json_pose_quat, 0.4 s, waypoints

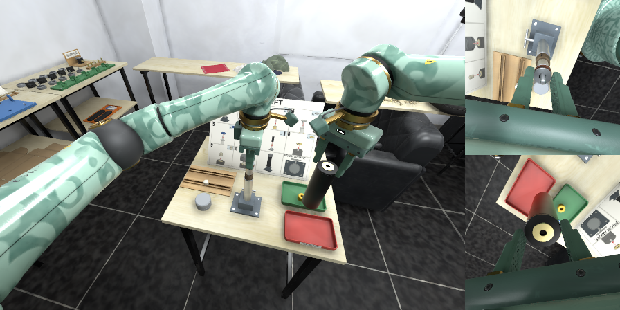R 506 -164 1041, 0 0 -100, 69 72 0, 49. L 528 26 1002, 0 1 -100, -100 5 0, 24. Base. Head 9 43. Camera 155 14 1363, 73 12 -68, 16 -99 0
{"right": {"position": [0.506, -0.164, 1.041], "rotation": [0.000, -0.372, -0.928, 0.001], "gripper": 0.049}, "left": {"position": [0.528, 0.026, 1.002], "rotation": [0.003, -0.689, 0.725, 0.002], "gripper": 0.024}, "base": [0.000, 0.000, 0.000], "head": [0.166, 0.744]}

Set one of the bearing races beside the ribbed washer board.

{"right": {"position": [0.505, -0.163, 1.042], "gripper": 0.037}, "left": {"position": [0.527, 0.025, 1.014], "rotation": [0.003, -0.689, 0.725, 0.001], "gripper": 0.019}}
